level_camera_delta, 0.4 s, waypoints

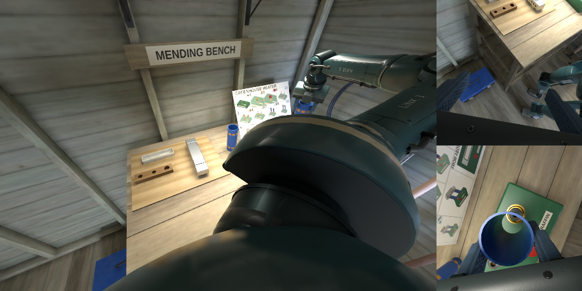R 375 309 589, 17 95 26, 83 0 -55, 55. L -425 233 -102, 23 73 65, 93 2 -36, 110. Base. Head -57 41. Camera 578, 0 66 75, 100 0 0

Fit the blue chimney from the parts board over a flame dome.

R518521507500500500490 L500500501500500500500 B500499500
